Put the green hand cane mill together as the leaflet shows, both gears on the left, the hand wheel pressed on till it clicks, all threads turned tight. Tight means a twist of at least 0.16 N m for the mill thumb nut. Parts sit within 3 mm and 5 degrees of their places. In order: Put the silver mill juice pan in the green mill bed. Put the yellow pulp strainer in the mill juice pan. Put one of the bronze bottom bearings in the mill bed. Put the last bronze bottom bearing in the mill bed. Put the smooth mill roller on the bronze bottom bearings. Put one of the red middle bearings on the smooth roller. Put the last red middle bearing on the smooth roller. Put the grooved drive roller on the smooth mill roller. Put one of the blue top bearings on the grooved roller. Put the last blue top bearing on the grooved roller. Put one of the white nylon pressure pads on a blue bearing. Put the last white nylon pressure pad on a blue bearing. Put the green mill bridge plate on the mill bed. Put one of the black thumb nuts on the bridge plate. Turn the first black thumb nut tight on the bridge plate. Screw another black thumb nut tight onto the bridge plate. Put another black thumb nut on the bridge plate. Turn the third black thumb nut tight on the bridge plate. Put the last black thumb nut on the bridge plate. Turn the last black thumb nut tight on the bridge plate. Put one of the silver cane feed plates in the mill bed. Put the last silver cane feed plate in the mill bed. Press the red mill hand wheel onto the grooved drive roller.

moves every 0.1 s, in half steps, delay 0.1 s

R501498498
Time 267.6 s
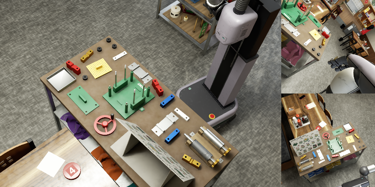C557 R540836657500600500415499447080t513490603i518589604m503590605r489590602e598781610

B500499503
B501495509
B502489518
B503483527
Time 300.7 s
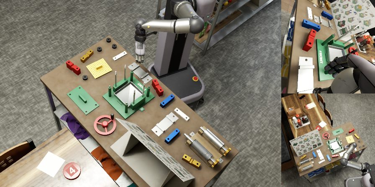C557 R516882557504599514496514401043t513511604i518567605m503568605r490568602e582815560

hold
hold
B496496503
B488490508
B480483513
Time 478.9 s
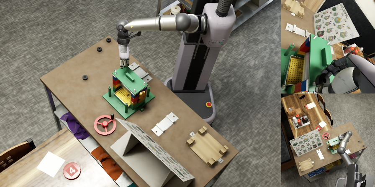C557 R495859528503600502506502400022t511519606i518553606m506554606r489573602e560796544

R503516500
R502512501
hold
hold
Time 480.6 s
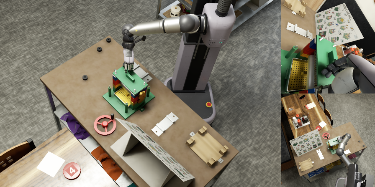C557 R503864526500600500505500400027t510516605i518555606m506557606r487572602e568794542

R478500547t502498499i500507499m498505499r502510500
R426500532t502501499r501503500
R397500510r501497500
R402500482t501502500m499500500r500494500
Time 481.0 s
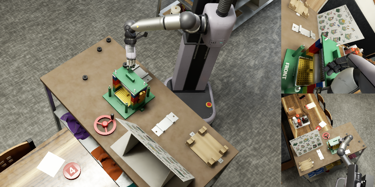C557 R496864532501600500507500400040t512515604i518563605m507571606r490582602e559795545

R421502467m497491499r500493500
R470502458t500501500i498493500r500493500
R528496455i499497500m500499500r500493500
R582494465r499496500
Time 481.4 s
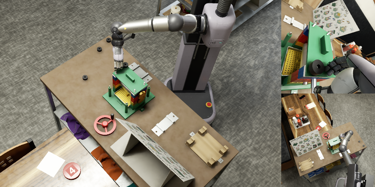C557 R486865527501600500506500400034t513516604i518563605m504562605r490571602e554798545

R611498484
R606500514r500498500
R585498536t510511501r500496500
R532498546t504505500r500495500
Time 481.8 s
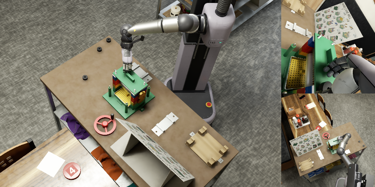C557 R503865526500600500506500400036t511513604i518562605m503561605r489568602e568794542

R475500547t501502500r500495500
R422500533t499500500
R396500511
R398500487
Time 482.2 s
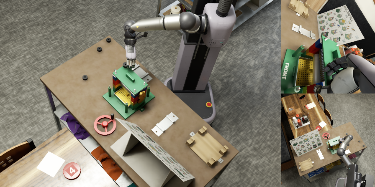C557 R496864531501600500507500400036t513516605i518562605m505569606r490568602e559795545

R420502471m499493499r500494499
R471502460m499496499r500499500
R529496454
R584494466e570474483
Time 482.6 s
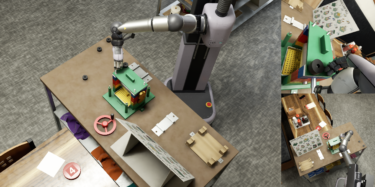C557 R486865527501600500506500400033t513516605i518562605m503562605r489563602e554799544

R610496488m500501500
R606498517
R585496536t511511500
R532498546t504505500
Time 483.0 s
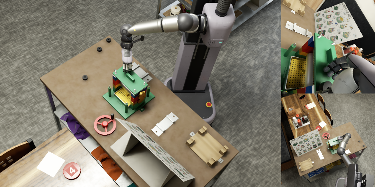C557 R503865526500600500506500400036t511514605i518562605m503562605r489563602e568793543

R475500547t501501500
R422502533
R396500511
R397500486
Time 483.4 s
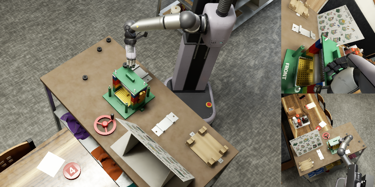C557 R497864532501600500507500400037t513516605i518562605m504569606r490569603e559794546

R417502471m499493499r500493499
R471502460r500498500
R529498454
R582494465
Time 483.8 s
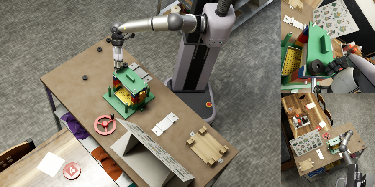C557 R487865527501600500506500400034t513516605i518562605m503562605r489562602e554798545

R608496490
R606498517
R585496536t510511500
R532498546t503505500m500503501e510482519
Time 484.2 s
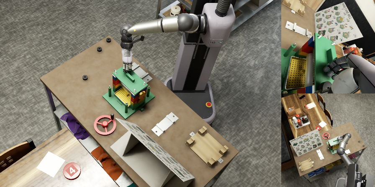C557 R503865526500600500506500400035t512514605i518562605m503561605r489563602e568793543

R474500549t500501500
R422500533m500501500
R396500511
R397500486
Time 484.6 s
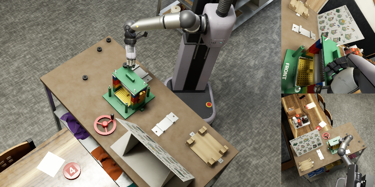C557 R497864532501600500507500400037t513516605i518562605m504569606r490569603e559794546

R417502471m499493499r499493499
R468502460r500499500
R529498454m500499500
R582494465
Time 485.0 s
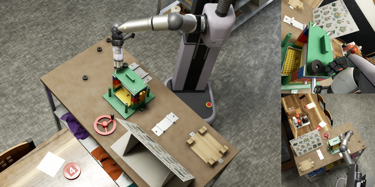C557 R488865526501600500506500400034t513516605i518562605m503562605r489563602e554798545

R610496488
R605498518
R585496536t510511500
R532498546
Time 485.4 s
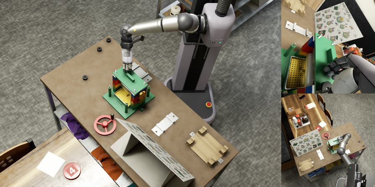C557 R503865526500600500506500400036t511514605i518562605m503562605r489563602e568793544

R475500547t501502500
R422500533t499500500
R396500511
R397500486
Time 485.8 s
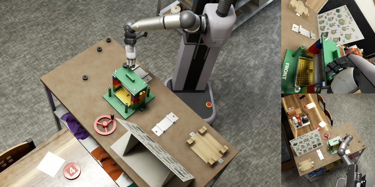C557 R499864532501600499507499400034t513517604i518562605m504565606r491571603e559794546

R417502471m499493499r499492499e438530508
R470502461r500498500
R529498454m500499500
R584494466r500501500
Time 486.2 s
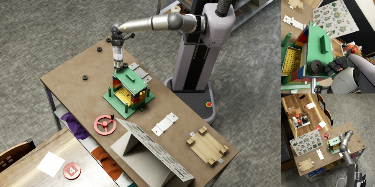C557 R486865527501600500506500400033t512517604i518562605m504562605r489562602e554797546

R610496488
R605498516t505502500
R585496533t511511501
R532498543t504505500
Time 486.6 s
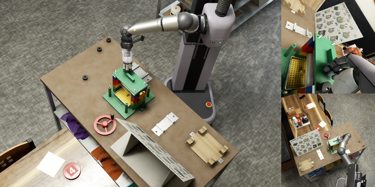C557 R503865526500600500506500400035t511514604i518562605m503561605r489563602e568792544

R475500545t501501500
R422502530
R397500510t499499500
R406500483
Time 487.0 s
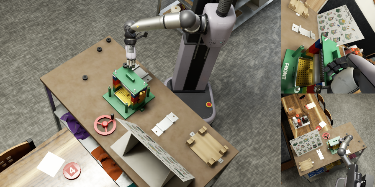C557 R499864532501600500507499400034t513516604i518562605m504564606r490569603e559794546

R432502471r500495499
R464500475
hold
Rr500501500
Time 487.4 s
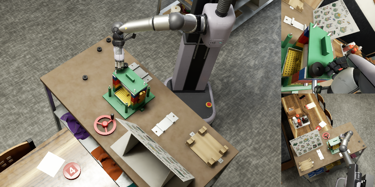C557 R487865528501600500506500400034t513516604i518562605m504563605r490563602e553798546

hold
hold
R519500487
R543500474
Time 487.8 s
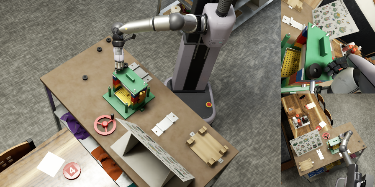C557 R487865527500600500506500400034t513516604i518562605m504563605r490563602e553798546

R575498477e563476488
R595496494
R599496516t507506500
R582496533t510512500
